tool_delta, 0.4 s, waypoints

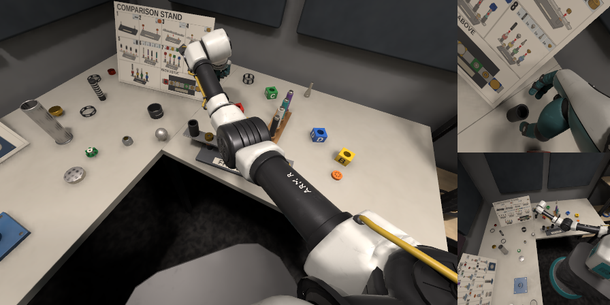R -36 456 657, -1 100 0, 3 0 100, 50, tips 15 14 124, 24 79 125, 7 79 125, -10 40 66, -21 39 59. Base. Head -18 48. Camera 542, 3 81 58, 100 -3 0

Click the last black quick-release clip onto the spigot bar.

R499498545500499500500t500500500m500500500r500500500l500500500 B500500500
